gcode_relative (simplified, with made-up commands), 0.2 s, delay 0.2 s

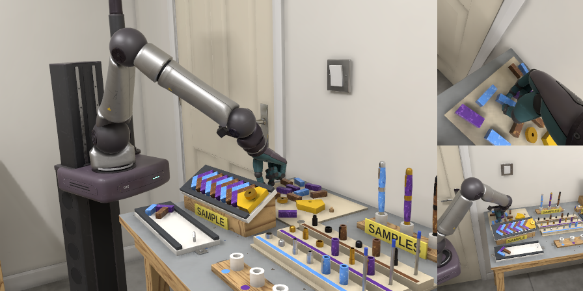R 522 182 883, 0 0 -100, 10 99 0, 3, tips 15 34 124, 16 59 125, 6 44 67, -10 40 59, -21 40 54. Base. Camera 1246 -856 1295, -64 74 -22, 76 65 -4

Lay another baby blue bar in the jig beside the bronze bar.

G91 G1 X0.6 Y-0.4 Z22.1 A0.0 B0.1 C-0.5 S0.2
M100 (middle) 0.0 0.0 -1.4
M100 (little) -0.2 0.3 -1.0
